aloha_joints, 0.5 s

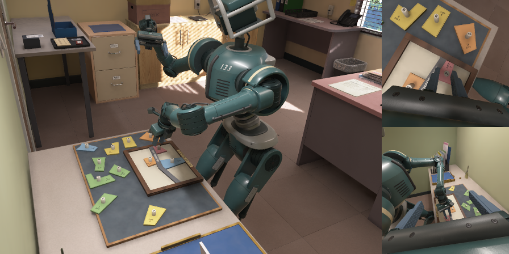R joints 10 61 38 125 -45 87 -35, 295 -256 434, 21 91 -35, 97 -17 15, 110. L joints 85 8 -111 109 -117 50 36, 331 -108 73, 10 -40 -91, -97 -26 1, 27. Torso joints 370. Base. Camera 787 1065 838, -41 -78 -48, -89 45 4
[1.478, 0.144, -1.937, 1.898, -2.044, 0.876, 0.628, 0.25, 0.169, 1.057, 0.666, 2.190, -0.785, 1.515, -0.618, 1.00, 0.370, 0.000, 0.000, 0.000]

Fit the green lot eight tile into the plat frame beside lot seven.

[1.477, 0.127, -1.898, 1.602, -1.893, 0.830, 0.489, 0.31, 0.164, 1.052, 0.668, 2.192, -0.789, 1.517, -0.620, 1.00, 0.371, 0.000, 0.000, 0.000]
